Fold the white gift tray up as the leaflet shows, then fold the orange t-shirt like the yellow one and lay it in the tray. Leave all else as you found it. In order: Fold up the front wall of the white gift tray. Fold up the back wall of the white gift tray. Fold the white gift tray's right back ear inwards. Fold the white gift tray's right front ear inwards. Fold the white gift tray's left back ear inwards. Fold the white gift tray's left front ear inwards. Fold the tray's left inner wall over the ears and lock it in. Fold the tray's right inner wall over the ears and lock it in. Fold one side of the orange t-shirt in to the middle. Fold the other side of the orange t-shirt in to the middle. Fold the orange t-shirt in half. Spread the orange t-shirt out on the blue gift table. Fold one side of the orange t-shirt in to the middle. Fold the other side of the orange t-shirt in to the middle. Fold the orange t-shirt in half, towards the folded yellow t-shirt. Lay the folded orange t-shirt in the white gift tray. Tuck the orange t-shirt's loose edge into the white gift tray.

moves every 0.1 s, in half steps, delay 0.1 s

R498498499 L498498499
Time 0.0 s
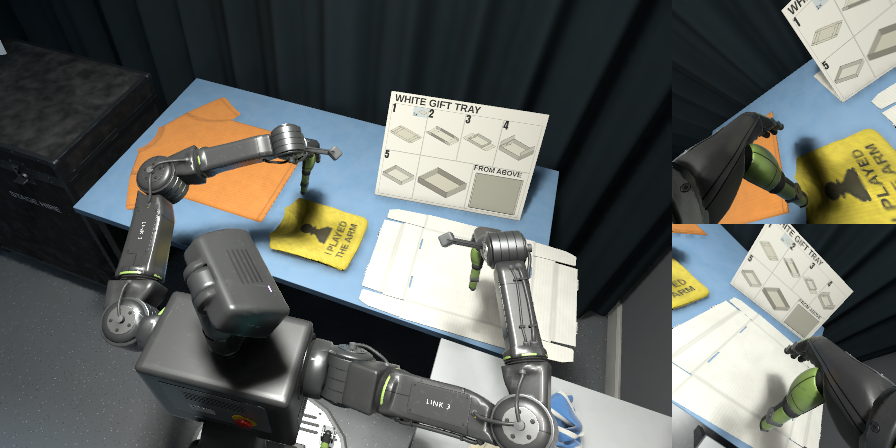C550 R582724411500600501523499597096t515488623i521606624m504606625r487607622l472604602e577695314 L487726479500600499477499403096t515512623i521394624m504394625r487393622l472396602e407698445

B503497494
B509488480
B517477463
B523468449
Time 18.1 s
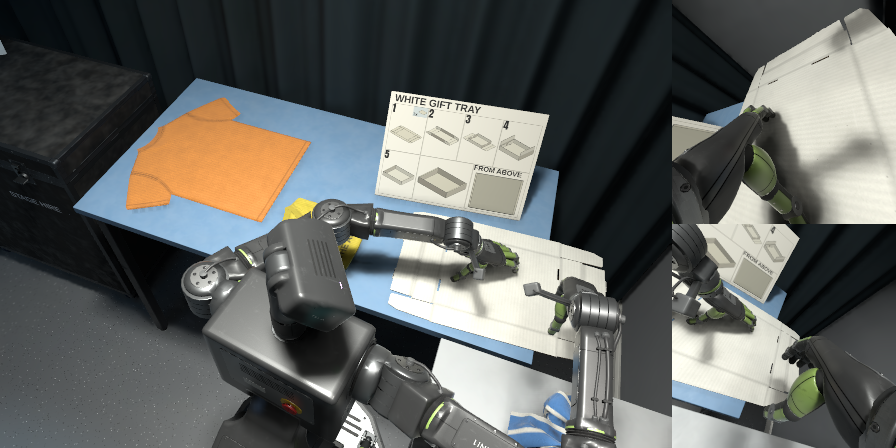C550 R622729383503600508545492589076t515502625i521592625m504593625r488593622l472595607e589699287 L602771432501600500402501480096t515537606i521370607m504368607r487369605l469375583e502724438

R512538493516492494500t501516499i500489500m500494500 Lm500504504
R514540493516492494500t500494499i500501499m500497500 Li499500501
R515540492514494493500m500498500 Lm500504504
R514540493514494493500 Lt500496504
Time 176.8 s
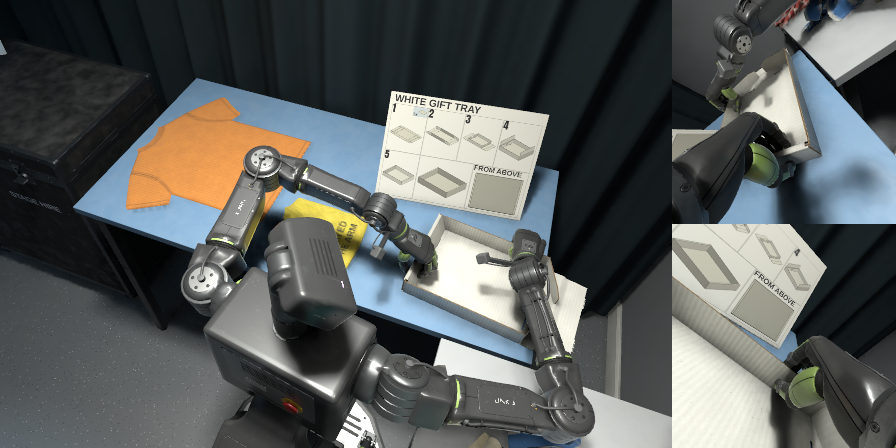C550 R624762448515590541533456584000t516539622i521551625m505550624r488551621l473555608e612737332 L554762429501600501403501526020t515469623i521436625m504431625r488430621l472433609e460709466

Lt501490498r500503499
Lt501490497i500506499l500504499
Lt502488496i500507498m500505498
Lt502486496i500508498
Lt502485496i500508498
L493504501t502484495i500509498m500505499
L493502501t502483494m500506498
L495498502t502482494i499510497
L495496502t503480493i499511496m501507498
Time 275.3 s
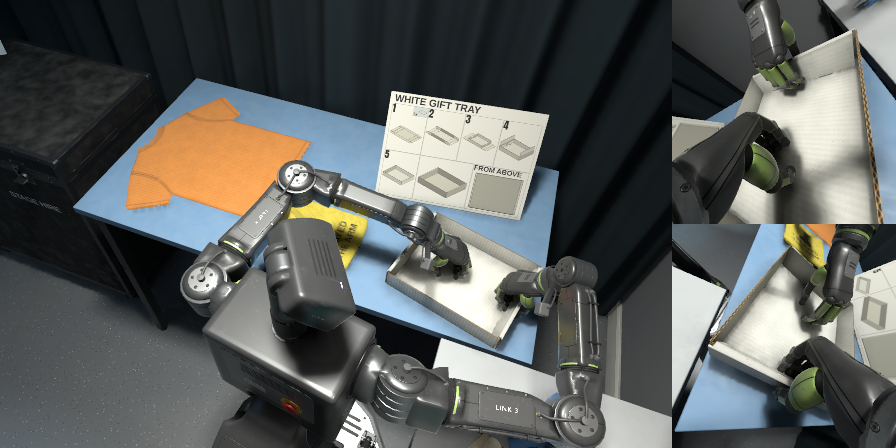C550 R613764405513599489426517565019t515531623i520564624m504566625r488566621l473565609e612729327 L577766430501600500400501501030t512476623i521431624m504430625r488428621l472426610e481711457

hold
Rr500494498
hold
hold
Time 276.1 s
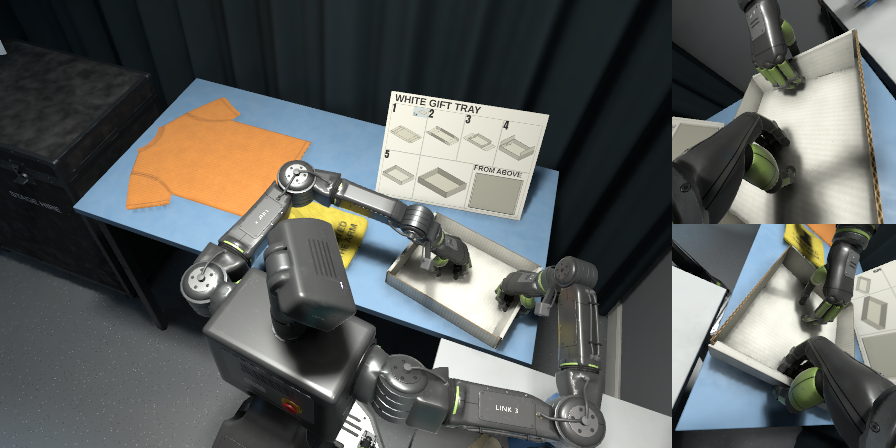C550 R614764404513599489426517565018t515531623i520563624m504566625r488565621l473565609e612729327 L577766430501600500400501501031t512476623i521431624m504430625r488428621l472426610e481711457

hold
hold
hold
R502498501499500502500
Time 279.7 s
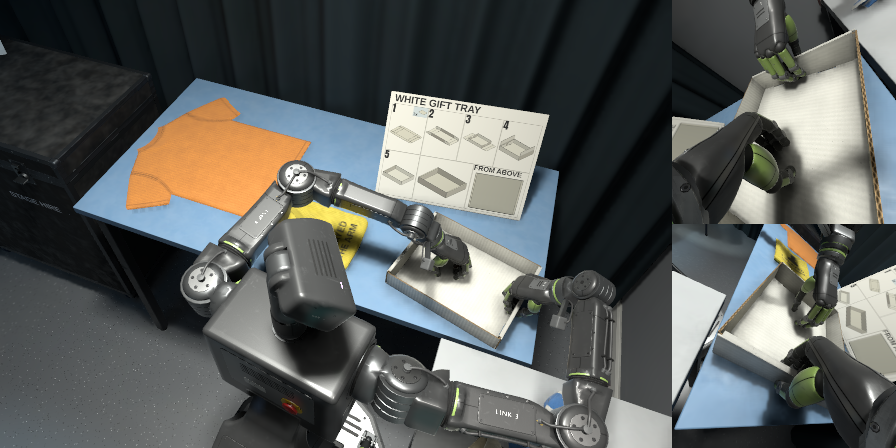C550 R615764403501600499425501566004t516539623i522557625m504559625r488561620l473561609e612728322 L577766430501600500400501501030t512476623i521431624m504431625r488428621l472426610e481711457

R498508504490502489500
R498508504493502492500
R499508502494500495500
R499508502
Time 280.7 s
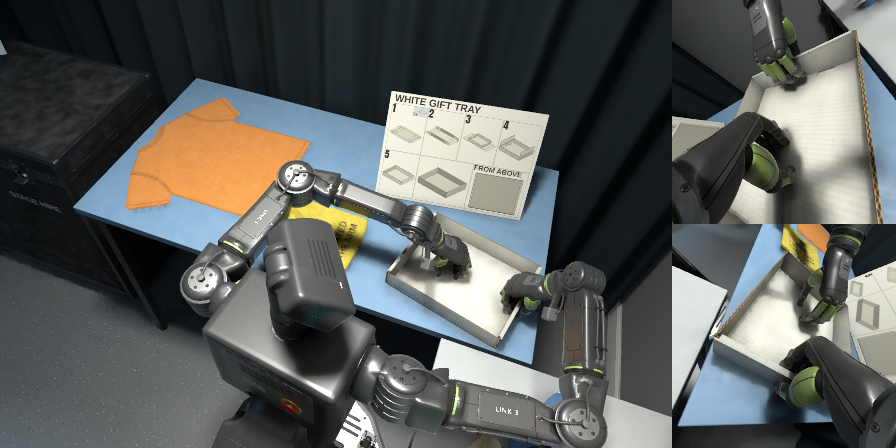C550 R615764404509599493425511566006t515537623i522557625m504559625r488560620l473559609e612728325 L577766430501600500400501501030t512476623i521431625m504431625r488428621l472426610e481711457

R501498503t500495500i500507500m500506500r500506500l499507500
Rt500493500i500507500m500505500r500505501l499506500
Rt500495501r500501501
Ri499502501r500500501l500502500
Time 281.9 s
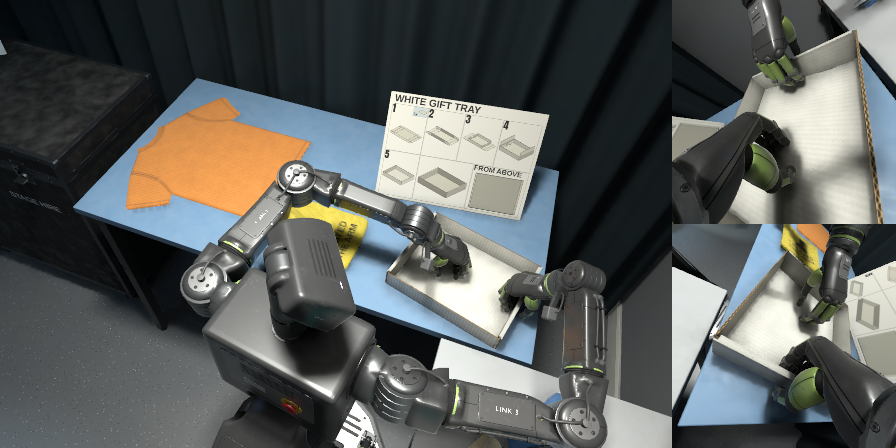C550 R615764404509599492425512566022t515528624i521565626m504566625r488566621l473567609e612728325 L577766430501600500400501501030t512476623i521431624m504431625r488428621l472426610e481711457

hold
hold
R501492503502500501500
R501482503503498504500
R503468504507494508500
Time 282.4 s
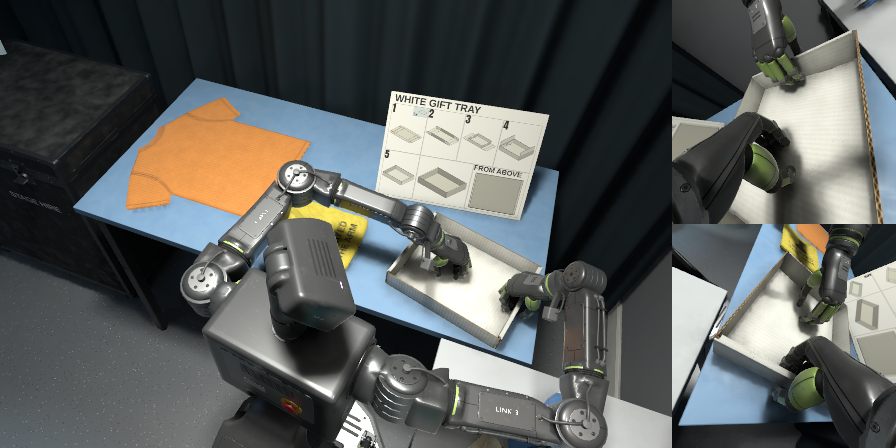C550 R615763404508599493425511566022t515528624i521565626m504566625r488566621l473567609e612728325 L577766430501600500400501501030t512476623i521431624m504431625r488428621l472426610e481711457

R503460504510494511500
R505460504513496515500
R507464503513496519500
R513468501517498521500
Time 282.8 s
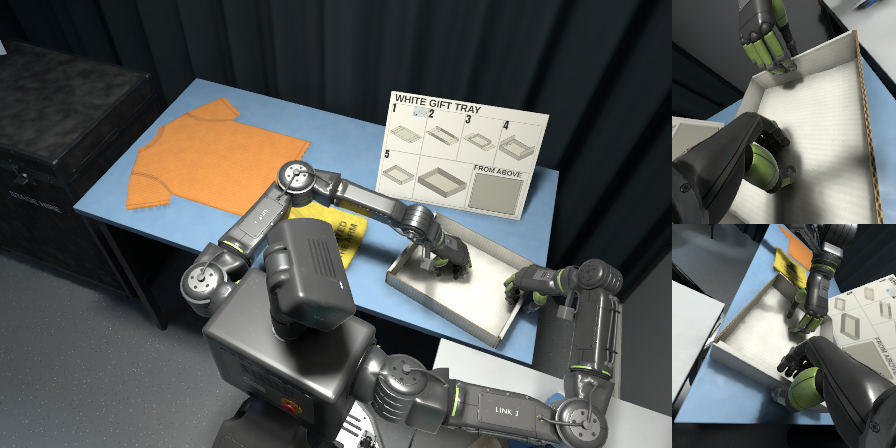C550 R615755404499600502422498563022t515528624i521565626m504566625r488566621l473568609e612727325 L577766430501600500400501501030t512476623i521431624m504431625r488428621l472426610e481711457

R518476500518500522500
R520488496515500520500
R518498495511500514500
R512506497506500507500
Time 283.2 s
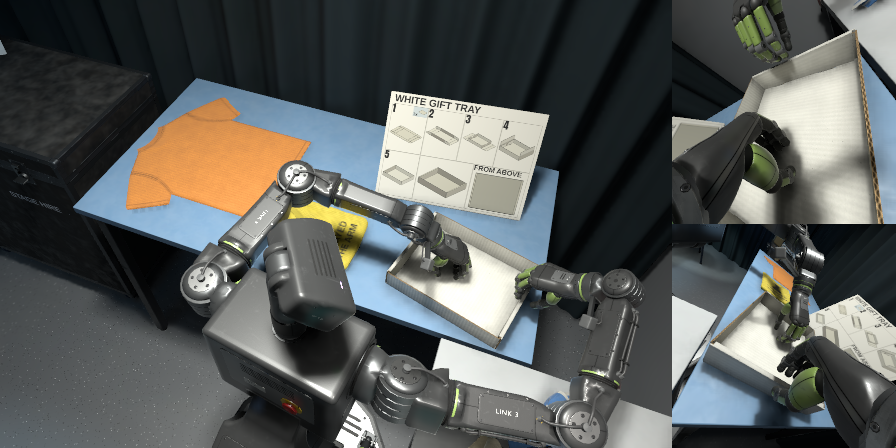C550 R619750404483598514424478561022t515528624i521565626m504566625r488566621l473568609e612728324 L577766430501600500400501501030t512476623i521431624m504431625r488428621l472426610e481711457

R507512499
R502514501
R499514502
R499514502
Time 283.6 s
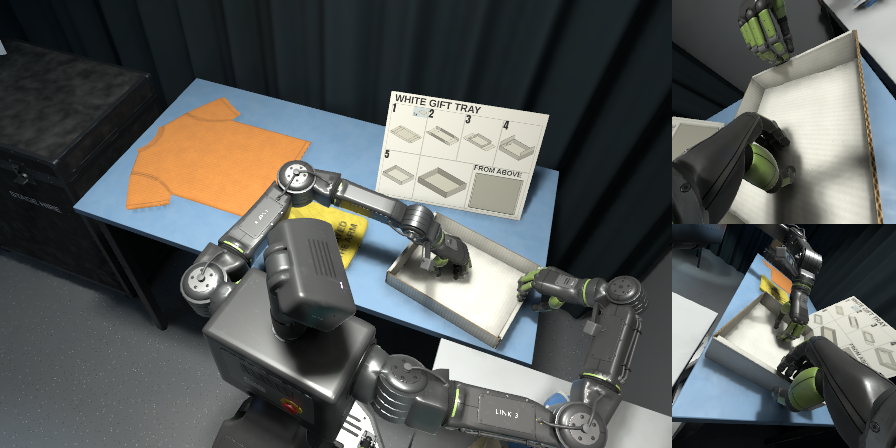C550 R620753403481597516424476560022t515528624i521565626m504566625r488566621l473568609e612729324 L577766430501600500400501501030t512476623i521431624m504431625r488428621l472426610e481711457

R500514500m500500501
R500516500
R500518500m501500502
hold
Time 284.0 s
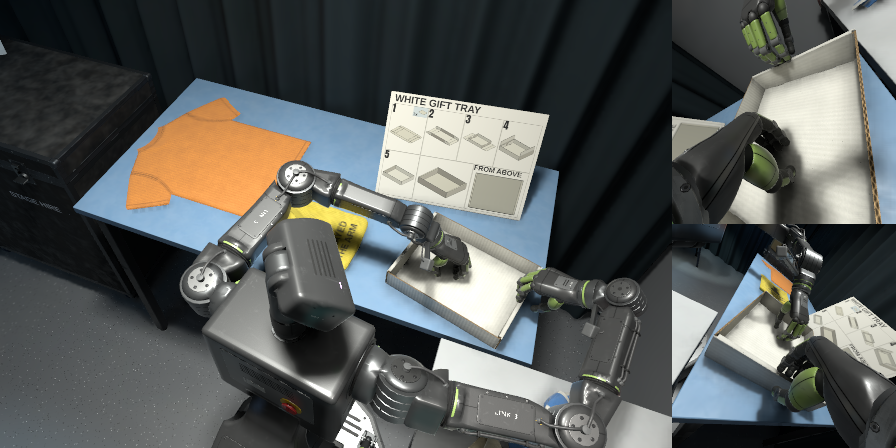C550 R620754403481597517424474560022t515528624i521565626m504565624r488566621l473568609e612729323 L577766430501600500400501501030t512476623i521430625m504431625r488428621l472426610e481712457

Rm501500503
Ri500500499
Rm500501503
R500518500
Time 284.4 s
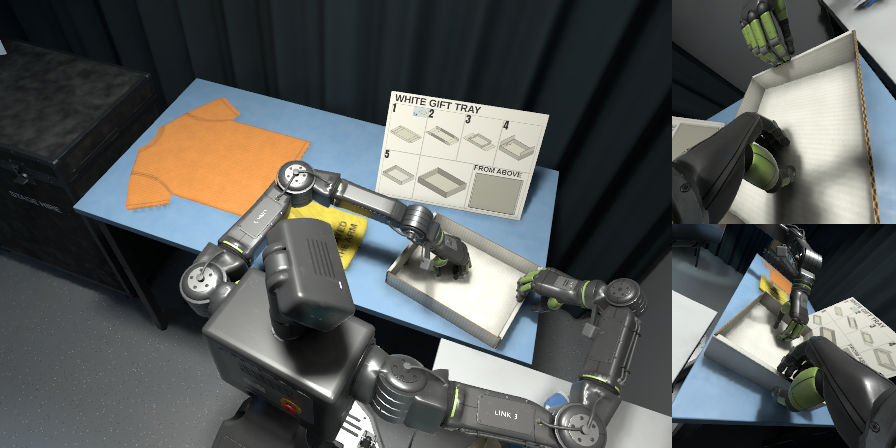C550 R620753404481597518424474560022t515528624i521565625m504565624r488566621l473568609e612729323 L577766430501600500400501501030t512476623i521430625m504431625r488428621l472426610e481712457

hold
Ri500500501
hold
Rt500498500i500502500m501504503r500502500l500502500 L499522502
R500510500i500502500 L499510502t503498501i500500501m500499501r500499500l500499500
R500498500m500505503 L498492504t503501501i500498501m500497501l500498500
R497478501m500504503 L496456503t503504501i500496501m500497501r500498500
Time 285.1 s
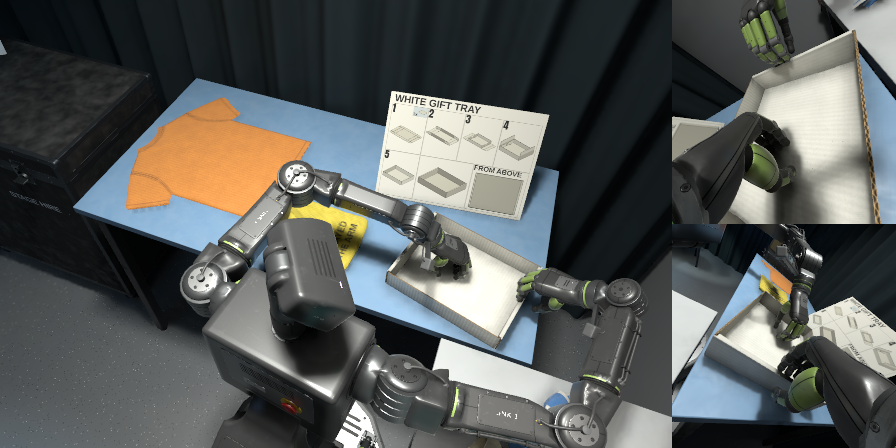C550 R620753403481597517424474560025t515527624i521567625m504566625r488567621l473569609e612729323 L577766430500600500400500502030t513475624i521431625m504430625r488428621l472426610e481711456

R496458503 L497420501m500497500
R496444500m500499499 L496410500i500498500
R494444499m500498498 L494418499
R492450503498504499500m500498498 L488430503500496500500
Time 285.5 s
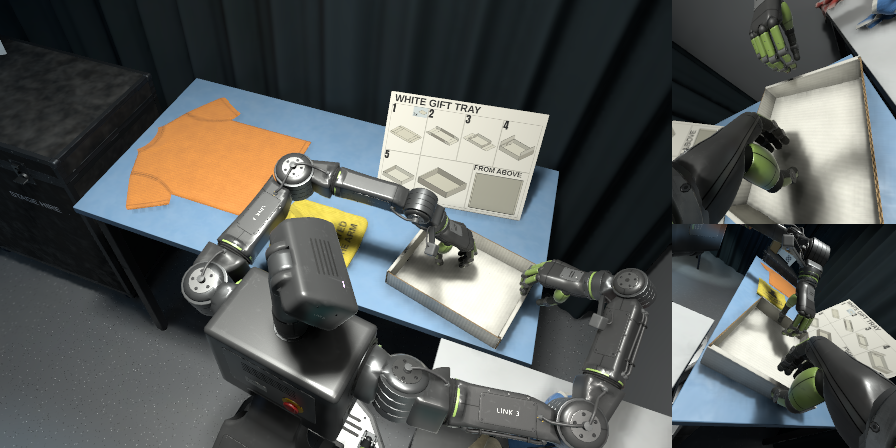C550 R620745403481597516424476560027t515527624i521567626m504569627r488568621l473569609e612728325 L577751431500600500400500501037t515479624i521427626m504427625r488426621l472425610e480705456

R489454508498510499500 L475438510500492500500
R480456515498516499500 L455444521499486497500
R469456519499524497500 L436448528499482497500
R462458524497530496500e499486484 L421454536499478497500
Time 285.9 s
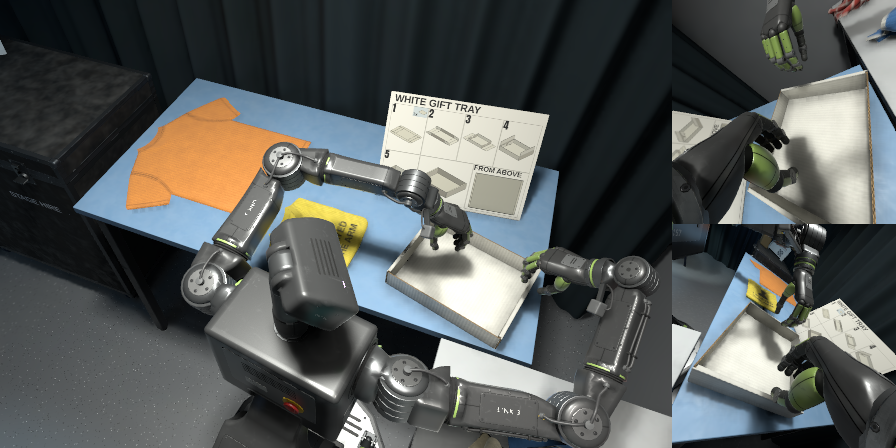C550 R617735406483597516430477568026t515527624i521567626m504567626r488568621l473569609e613726327 L570738434501600500400501493038t515479624i521427626m504426625r488426621l472425610e474697457

R460460528497534496500e498484486 L411456540500474496500
R457464531497536496500 L404460544501472498500
R454468532497536496500 L404466544501472498500
R456472532496534498500 L409470543501474498500e412480505
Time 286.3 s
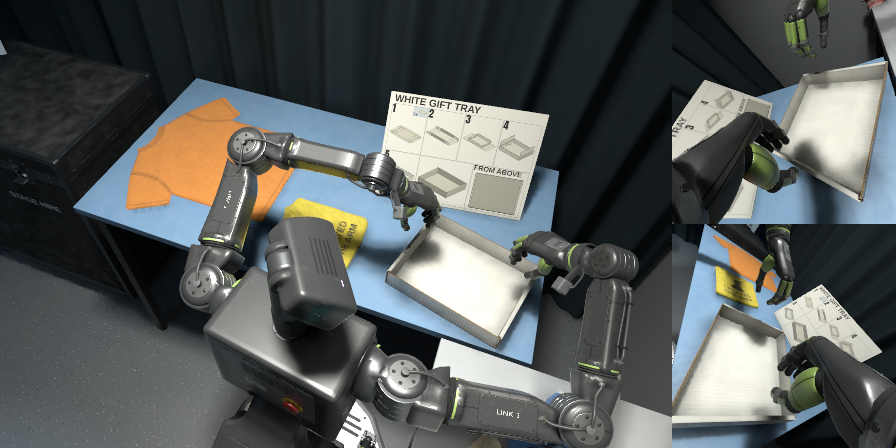C550 R609727412490598517449481584026t515527624i521567626m504567626r488568621l473569609e612723324 L551729443504600501404504474038t515479624i521427626m504426625r488426621l472425610e455691461

R457474531496532498500 L415474540500478500500e418484501
R458476529498530499500 L419476537500480500500
R458478529498526499500 L419476535501480498500
R458482529496526498500 L421478536500480500500
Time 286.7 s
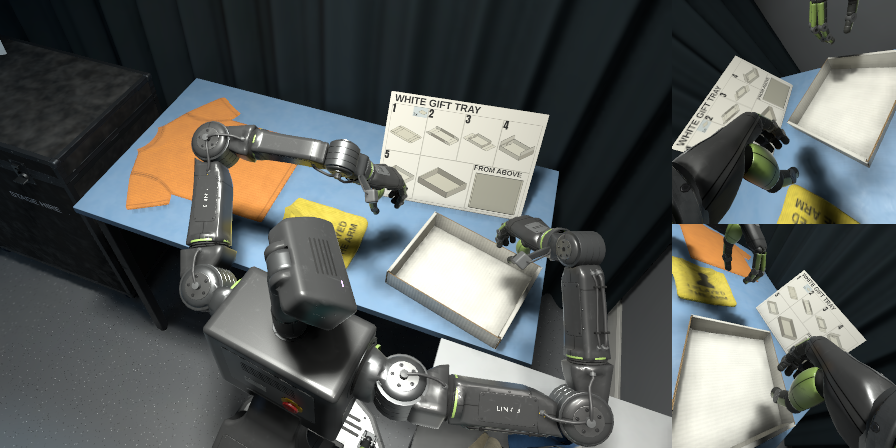C550 R600722419495599516470483594026t515527624i521567626m504567626r488568621l473569609e613721328 L532724452505600502410506458038t515479624i521427626m504426625r488426621l472425610e436688462

R455480530496526498500 L420478538500482500500
R455482530498524499500 L420480538500482500500
R452484531498524499500 L419482537501482498500
R452484531496526498500e498474547 L419482537501482498500e429510482
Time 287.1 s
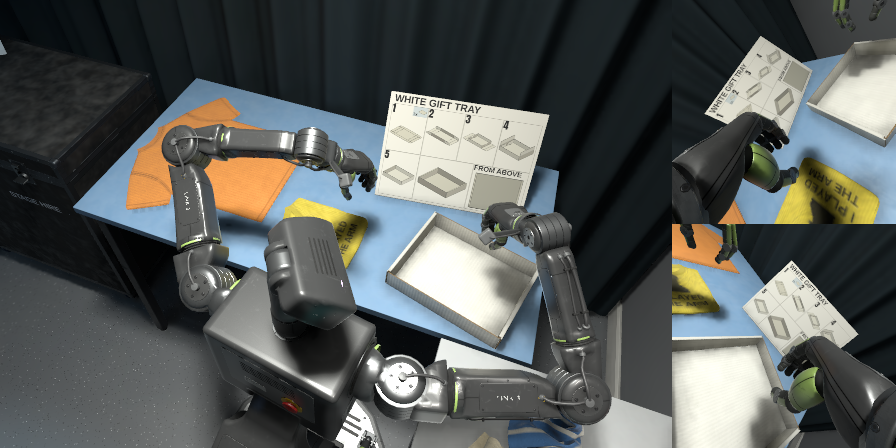C550 R591719426498599514489486598026t515527624i521567626m504567626r488568621l473569609e613718336 L515719460506600503417506445038t515479624i521427626m504426625r488426621l472425610e420689461

R450484532496526500500 L418484539502484501500e431510478
R449486534496524500500 L419486537502484501500
R449490534496524498500 L418488539500482500500
R449492534498524499500 L418490539500484500500
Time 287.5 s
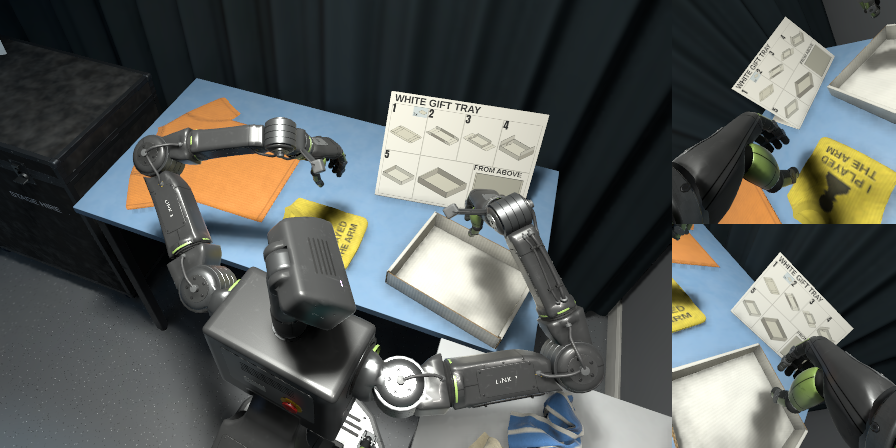C550 R580716433501599511508489599026t515527624i521567626m504567626r488568621l473569609e612713348 L498716468506600505424508435038t515479624i521427626m504426625r488426621l472425610e404693456

R452494531497522501500 L424494535502486501500
R464496521497516501500 L444496525502490501500
R477496511498510499500 L466498515500494500500
R491498505 L484498506
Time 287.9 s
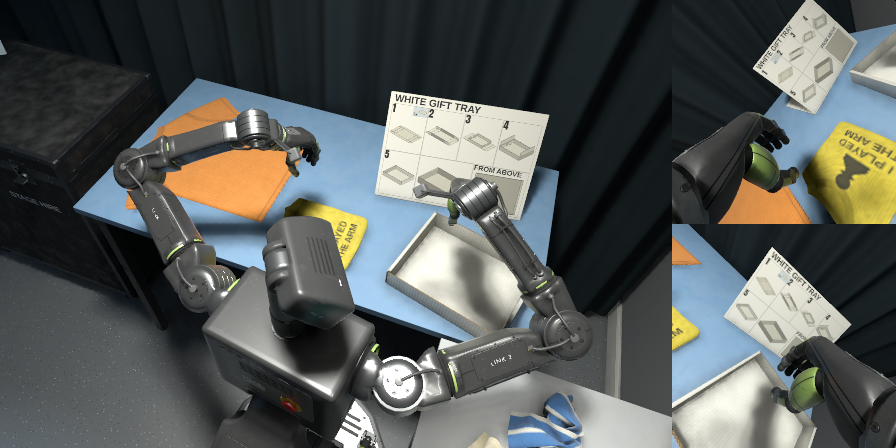C550 R571715439502600509522491597026t515527624i521567626m504567626r488568621l473569609e609708360 L483715475506600506431508428038t515479624i521427626m504426625r488426621l472425610e393699452

hold
hold
hold
hold
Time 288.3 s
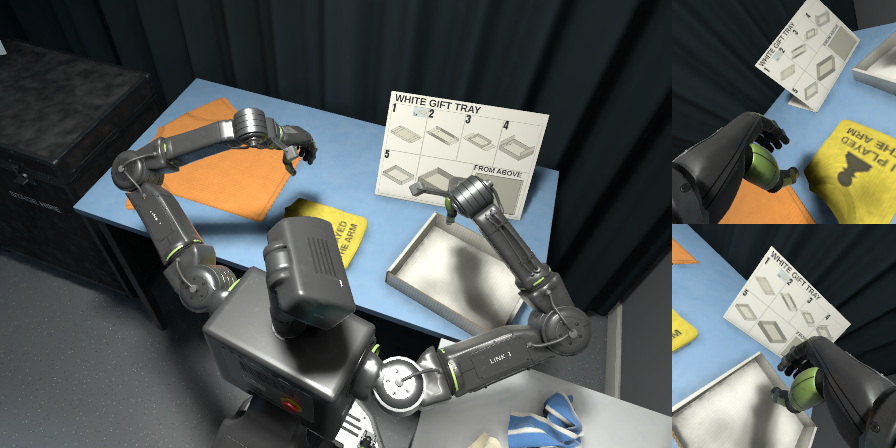C550 R571715440503600508523491597026t515527624i521567626m504567626r488568621l473569609e608707362 L482716476506600505431508428038t515479624i521427626m504426625r488426621l472425610e392700451

L501498498
R499498497 L504498497
R498496495
hold
hold
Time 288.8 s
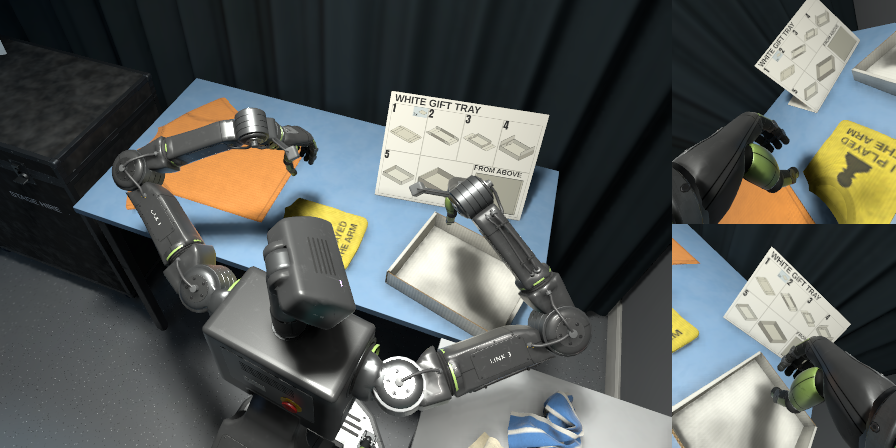C550 R571715439503600508523491597026t515527624i521567626m504567626r488568621l473569609e608707362 L483715476506600505431508428038t515479624i521427626m504426625r488426621l472425610e392699452

hold
B499502500
B498508501
B496516503
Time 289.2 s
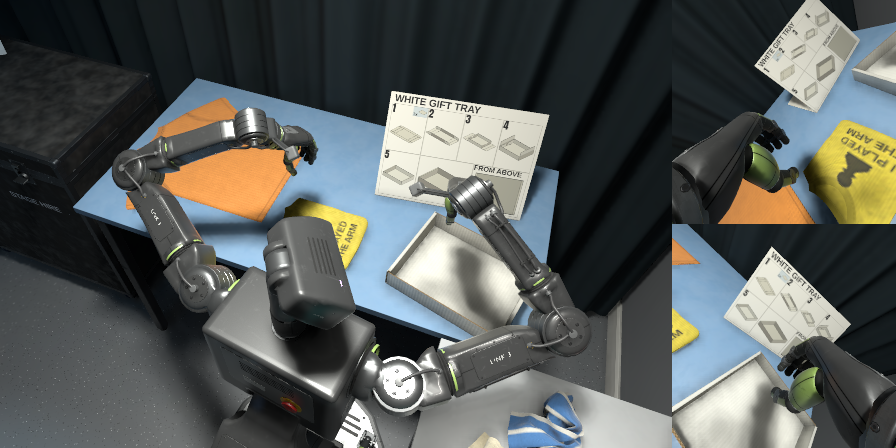C550 R570715439502600508523491597026t515527624i521567626m504567626r488568621l473569609e608707362 L482715476506600505431508428038t515479624i521427626m504426625r488426621l472425610e392699452

L493500501500498500500 B493525505
B491534506
L492498498 B489541507
B487547508
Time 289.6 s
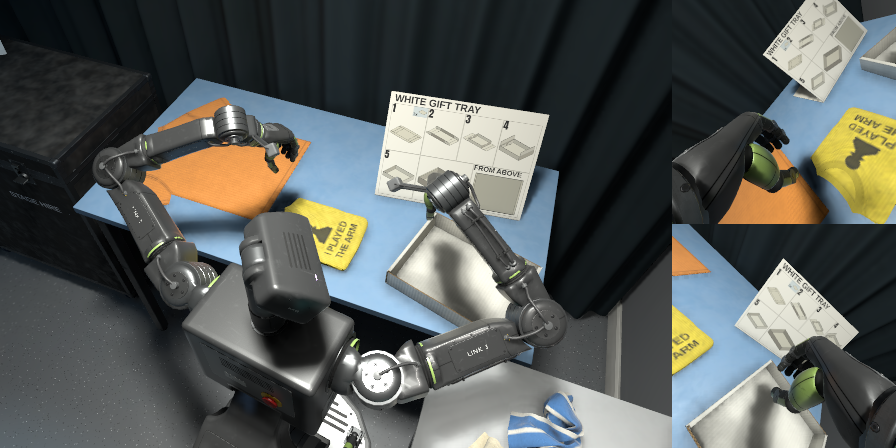C550 R557715443502600509521491597026t515527624i521567626m504567626r488568621l473569609e598706366 L468716479505600506433508426038t515479624i521427626m504426625r488426621l472425610e380699453

B485554509
L498498499 B484558510
B483562511
B483564512
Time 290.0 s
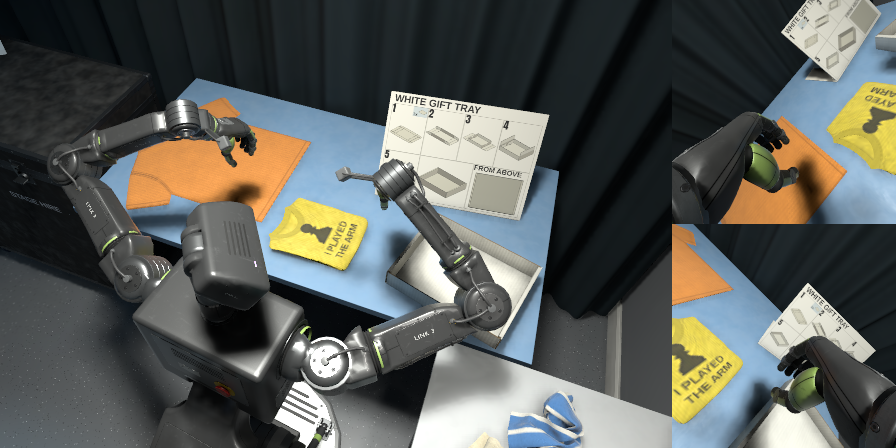C550 R530715451502600509518491598026t515527624i521567626m504567626r488568621l473569609e574707374 L440715484505600506435508424038t515479624i521427626m504426625r488426621l472425610e355699455

B482566512
B482566512
B482565511
B482564511
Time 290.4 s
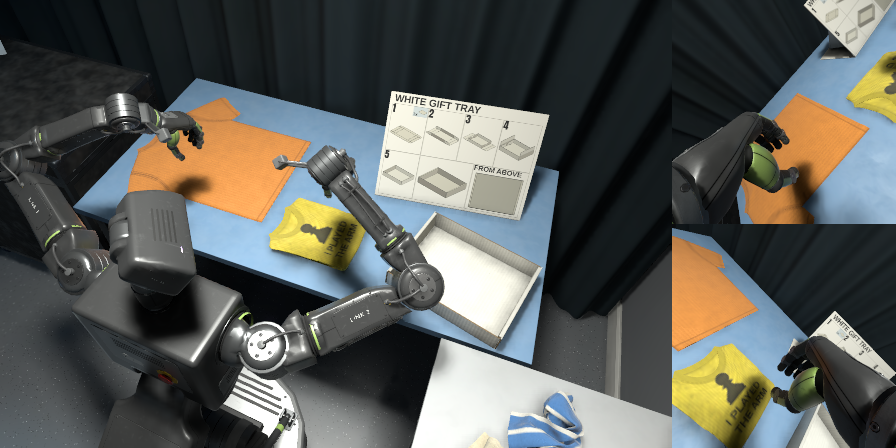C550 R497715459502600509515491599026t515527624i521567626m504567626r488568621l473569609e545707384 L406716489505600506438508422038t515479624i521427626m504426625r488426621l472425610e322699457

B483561511
B484557510
B486551509
B488545508
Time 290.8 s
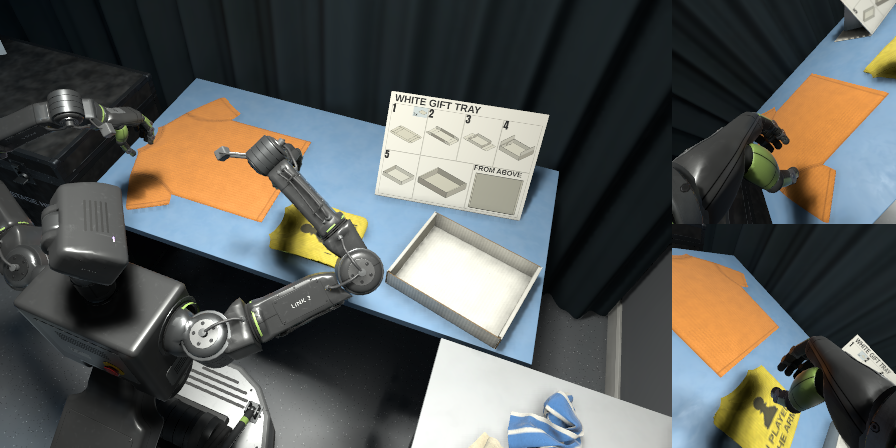C550 R466715465502600509512491599026t515527624i521567626m504567626r488568621l473569609e516707392 L375716492505600506440508420038t515479624i521427626m504426625r488426621l472425610e292699458

B490538507
B492530505
B494522504
B496514502
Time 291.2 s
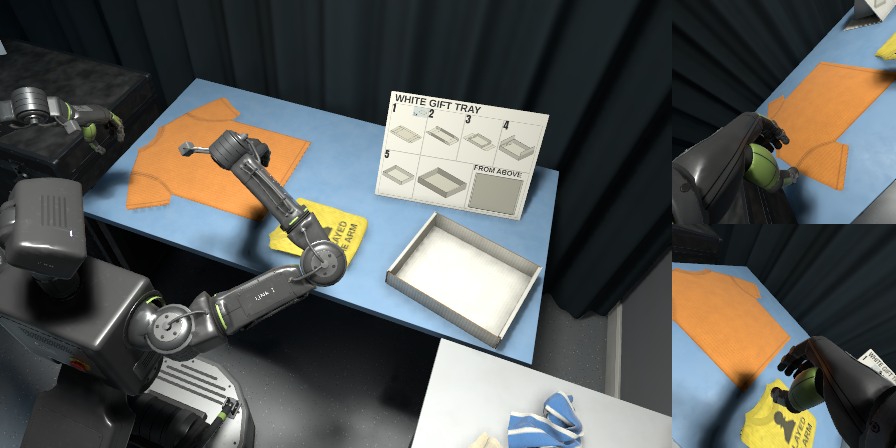C550 R449715469502600509510491599026t515527624i521567626m504567626r488568621l473569609e498707396 L357716493505600506442508419038t515479624i521427626m504426625r488426621l472425610e273699458

hold
hold
hold
hold
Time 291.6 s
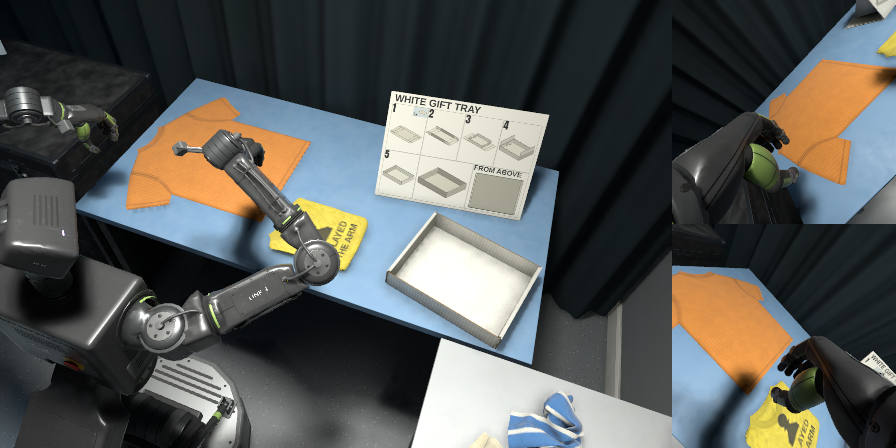C550 R447715469501600509510491599026t515527624i521567626m504567626r488568621l473569609e495707397 L355715493505600506442508419038t515479624i521427626m504426625r488426621l472425610e269699458

hold
hold
hold
hold
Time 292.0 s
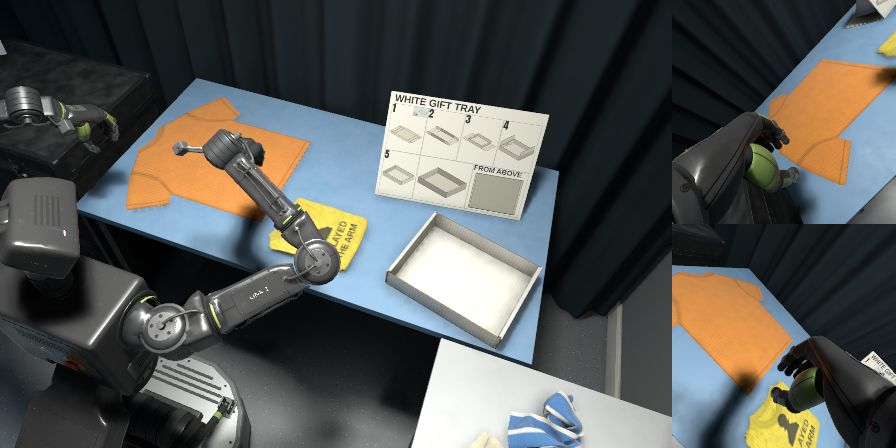C550 R447715469501600509510491599026t515527624i521567626m504567626r488568621l473569609e495707397 L354716494505600506442508419038t515479624i521427626m504426625r488426621l472425610e268699458

R502508501500496500500t500494500i500505500m500506500r500506500l500506500 L504508497t500504500i500496500m500496500r500496500l500496500
R502522505498492499500t500493500i500507500m500507500r500507500l500508500 L504520497
R501540512497486501500 L506538496499500502500
R502556519497480501500 L508554497496500503500
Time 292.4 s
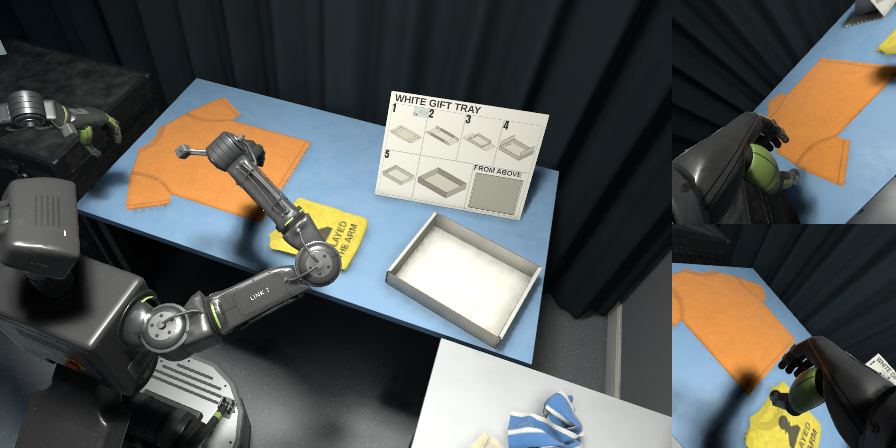C550 R447718470501600508505492600037t515521624i521573626m504573626r488573621l473576609e495708397 L355719493505600506442508419044t515483624i521423626m504423625r488423621l472421610e268700458

R504566520496476500500 L511566496496498503500t500501500
R503568521496476500500 L511566496497498501500
R503568521497476501500 L510566493497500501500
R503568521498476499500 L509566495496500503500
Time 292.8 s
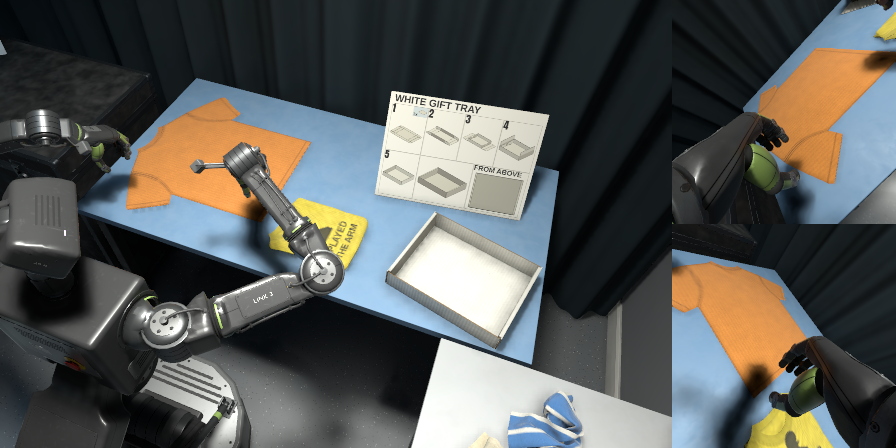C550 R447733475500600504487496599040t515520624i521574626m504574626r488575621l473577609e496717397 L357733493503600504443505418046t515484624i521423626m504423625r488422621l472421610e268704459

R503570521496474498500 L511568494e504512506
R501568521496474500500e500530500 L511568494499498502500
R502566519497476501500 L509564495497498501500
R502560519497478501500 L509560495496500503500
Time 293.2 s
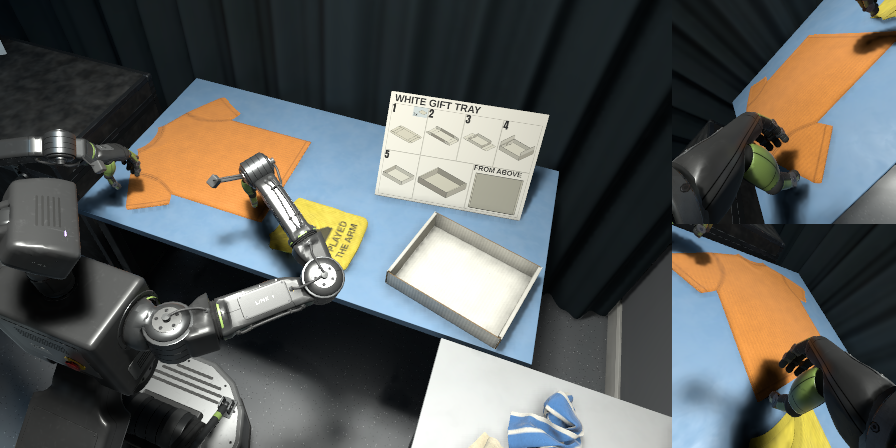C550 R448749480500600501468499595040t515520624i521574626m504574626r488575621l473577609e497724397 L360749492501600502443502418046t515484624i521423626m504422625r488422621l472421610e269708461

R500546513497484501500 L506544496
R501528507498490499500 L504526497
R499510502 L502510496
hold
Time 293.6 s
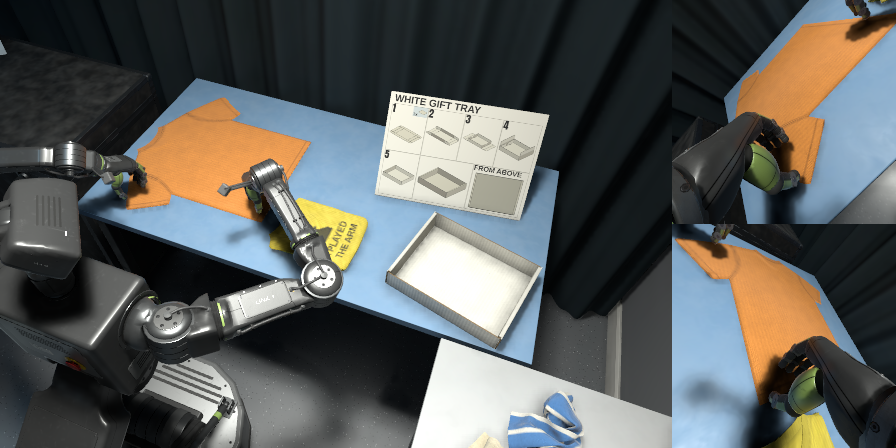C550 R448758483500600500458500591040t515520624i521574626m504574626r488575621l473577609e496729399 L361758492500600500443500418046t515484624i521423626m504422625r488422621l472421610e270711463

R501498498
hold
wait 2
R499502497 L499502497
R500506500 L501508498
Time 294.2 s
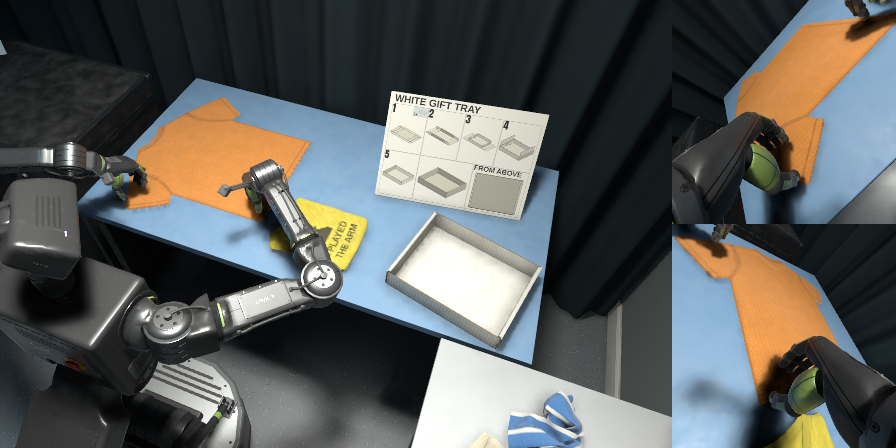C550 R449758483500600500459500591040t515520624i521574626m504574626r488575621l473577609e496729399 L361758492500600500443500418046t515484624i521423626m504422625r488422621l472421610e270711463

R499514502 L500514500
R499520502 L502520501
R499522502 L502522501
R501522503 L502522501
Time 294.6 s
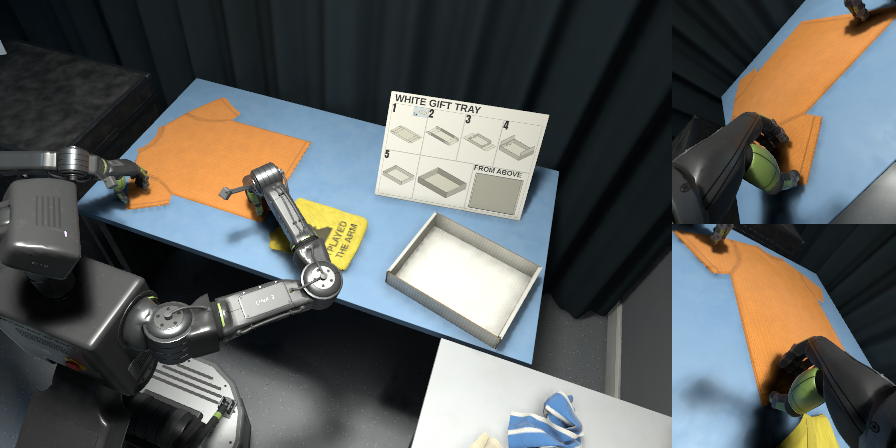C550 R448762484500600500459500591040t515520624i521574626m504574626r488575621l473577609e496731399 L361762492500600500443500418046t515484624i521423626m504422625r488422621l472421610e270712463

R500516500 L500516500
R500510500 L500510500
hold
hold
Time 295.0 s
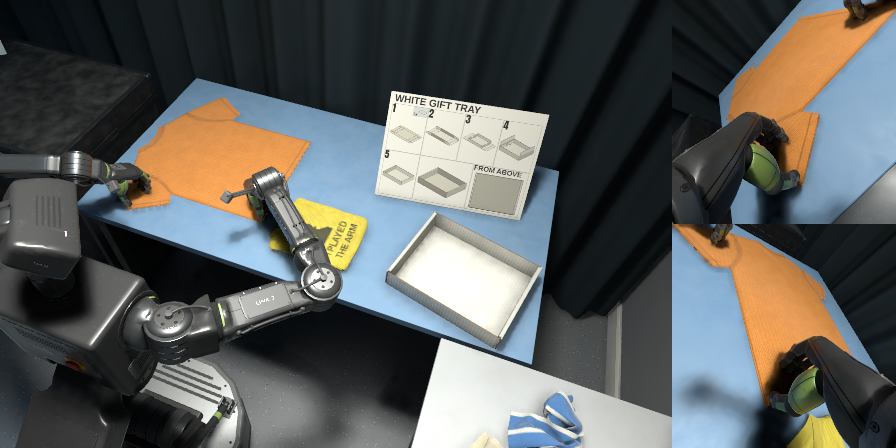C550 R449765484500600500459500591040t515520624i521574626m504574626r488575621l473577609e495733399 L361765493500600500443500418046t515484624i521423626m504422625r488422621l472421610e271714464

L499498497
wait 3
R499500497 L501500498
R499502497 L501502498
R501504498 L499504497
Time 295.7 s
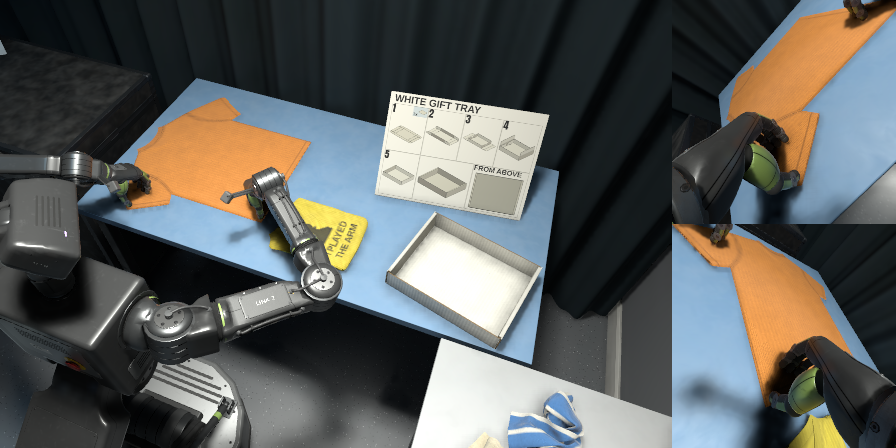C550 R449765484500600500459500591040t515520624i521574626m504574626r488575621l473577609e495733398 L361765493500600500443500418046t515484624i521423626m504422625r488422621l472421610e271714464

R501504498 L498504499
R501506498 L500506500
L501506498
L501506498
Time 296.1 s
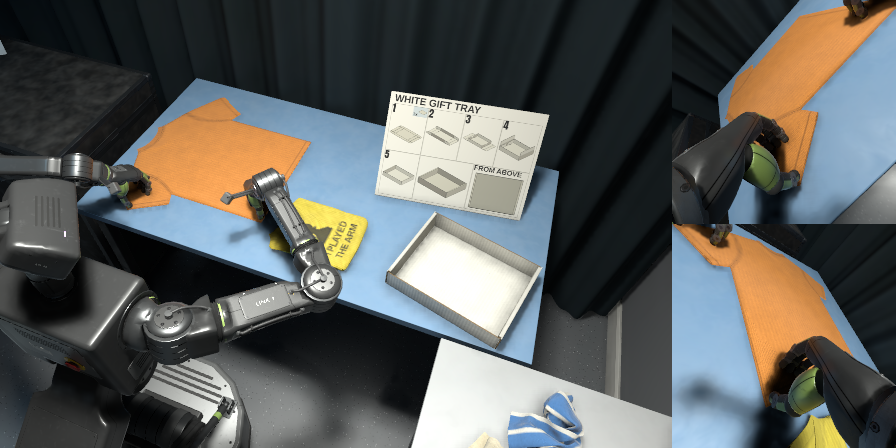C550 R449766484500600500459500591040t515519624i521574625m504574625r488575621l473577609e495733398 L361767493500600501443501418046t515484624i521423625m504423625r488422621l472421610e271715464

Rm499501500
Lm501500500
Rt500499500 Li500499500
R501506498
hold
Lm500499500
Ri501500500
R501508498t501499500
Rm501500500
Lt501499501i501499500
Lm499500501
hold
Li500499500
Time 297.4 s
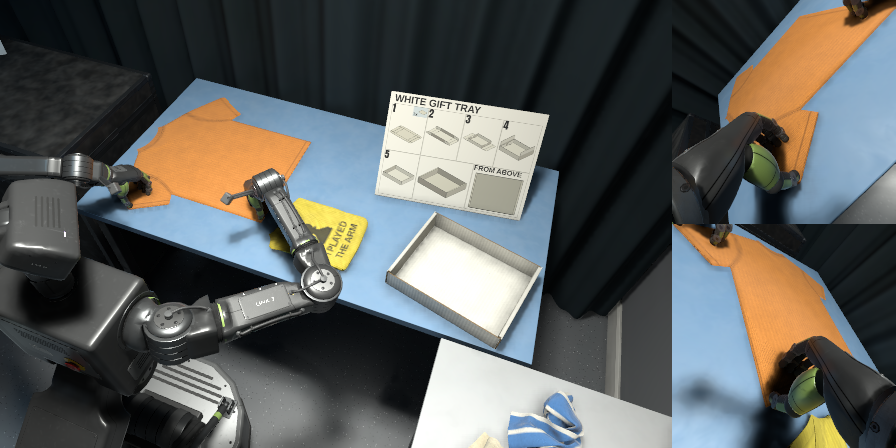C550 R449766484500600501459499591040t515519624i521574625m504574625r488575621l473577609e495733398 L361767493500600501443500418046t514484625i522423625m504423626r488422621l472421610e271715464

Rt500504501i500496500m500496501r500496500l500495500 Lt501494500i500504500m500505500r500504500l500503499
R500506500t500504500i500495500 L500506500
R498506504t500505500m500495500r500496500l500494500 L501504503t501493499i500505500m500506500r500505500l500504500
R497508505t500506500i500495500m500494500r500496500l500495500 L503506504t500494499i500505500m500506500r500504500l500506500
R498508504i500495500r500496500l500495500 L505506504t500495500i500505500m500506500r500504500l500506500
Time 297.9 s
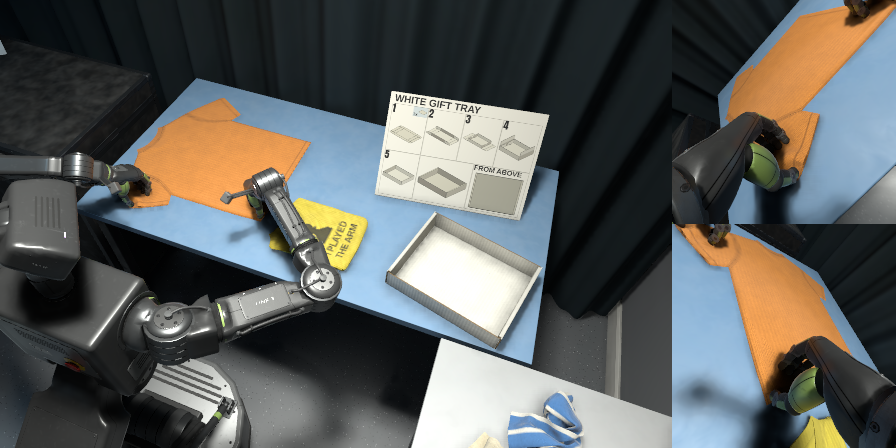C550 R448766485500600500459500591032t515523624i521569625m505569625r488570621l473571609e495733399 L362767493500600500443500418036t515479625i521427625m504428626r488427621l472425609e271715464

R498506504t500505500i500495500m499495500r500496500l500495500 L503504504t500496500i500505500m500505500r500504500l500505500
R497506505t500505500i500495500m499495500r500496500l500496500 L503504504t500496500i500504500m500505500r500504500l500505500
R497506505t500506500i500495500m500495500r500496500l500496500 L504506506t500495500i500504500m500505500r500504500l500505500
R497506505t500506500i500495500m500495500r500496500l500496500 L504506506t501495500i500504500m500505500r500504500l500505500
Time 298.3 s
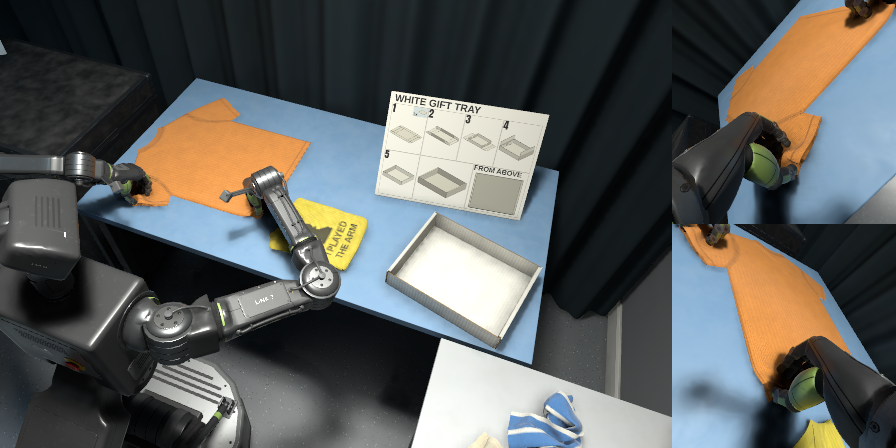C550 R448766486500600500459500591020t515528625i521563625m504563625r488565621l473565609e495733400 L363767494500600501443501418025t514474624i521434625m504435625r488432621l472432609e272715465

R497508505t500506500i500495500m500495500r500496500l500496500 L503504504t501495500i500504500m500505500r500504500l500505500
R497508505t501506500i500495500m500495500r500496500l500496500 L503506504t501495500i500504500m500505500r500504500l500505500
R498506504t501506500i500495500m500495500r500496500l500496500 L503506504t500495500i500504500m500505500r500504500l500505500
R498506504t501506500i500495500m500495500r500496500l500496500 L503506504t500495500i500504500m500505500r500504500l500505500
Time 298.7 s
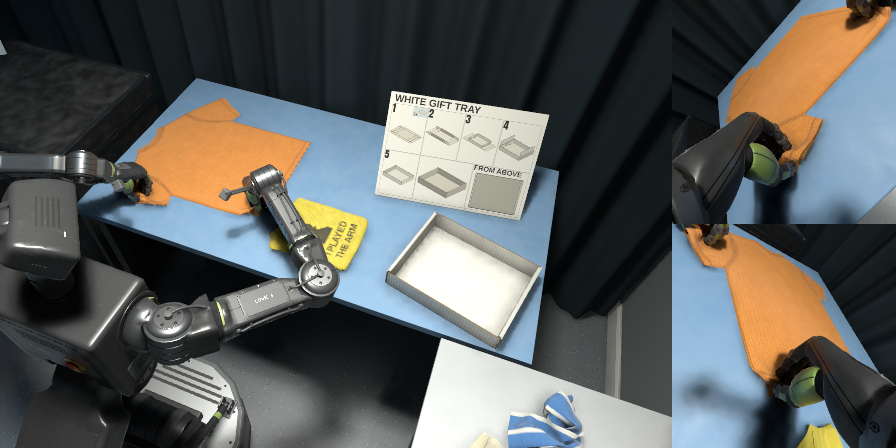C550 R447766487500600500459500591008t515534625i521557625m504557625r488560621l473560609e494733402 L363767495500600501443501418014t515469625i521439625m504441625r488437621l472439609e273715466

R498506504t500506500i500495500m500495500r500496500l500496500 L502506505t500495500i500504500m500505500r500504500l500505500
Rt500507500i500494500m500494500r500496500l500496500 L502506505t501495500i500504500m500505500r500504500l500505500
R499508502t500508499i500494499m500494500r500496500l500496500 L503506504t501494500i500504501m500505500r500504500l500505500
R500508500t500505498m500496499r500495500l500495500 Lt501494500i500504501m500505500r500504500l500505500
